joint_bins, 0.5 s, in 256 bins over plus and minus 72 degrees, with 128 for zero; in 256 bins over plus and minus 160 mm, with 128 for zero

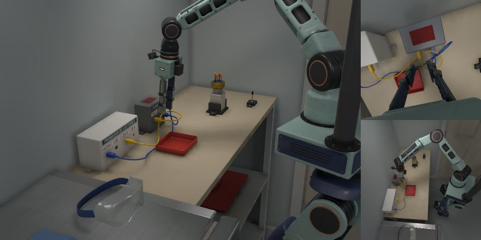R joints 22 48 55 95 -47 55 31, 562 151 112, 10 3 -99, 30 -95 0, 38. Torso joints 357. Base. Camera -446 1107 652, 64 -66 -40, -72 -69 -2

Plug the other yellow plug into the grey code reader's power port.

159 87 142 176 124 79 144 115 128 128 128 128
